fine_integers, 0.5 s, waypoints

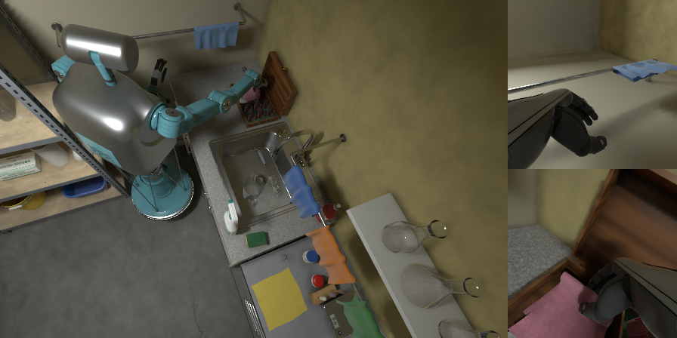R 695 -364 54, 7 21 -98, 81 -59 -7, 23, tips 15 28 125, 21 65 125, 4 66 125. L 427 101 191, 97 21 -11, -11 -2 -99, 33, tips 15 -23 124, 21 -71 125, 4 -71 125. Base. Camera -368 -679 1278, 42 6 -91, 45 -88 15
69491,-36409,5382,-26559,-13424,-2347,2263,1508,2799,12461,2132,6534,12537,413,6590,12527,42660,10073,19056,-13883,11220,-10039,3264,1466,-2334,12391,2103,-7108,12521,428,-7089,12532,0,0,0

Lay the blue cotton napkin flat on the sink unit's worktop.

69824,-36781,7667,-27236,-13949,-3106,2216,1498,2828,12462,2137,6494,12537,398,6612,12528,42661,10079,19061,-13882,11219,-10040,3274,1490,-2369,12393,2100,-7115,12519,430,-7096,12529,-6,-7,1
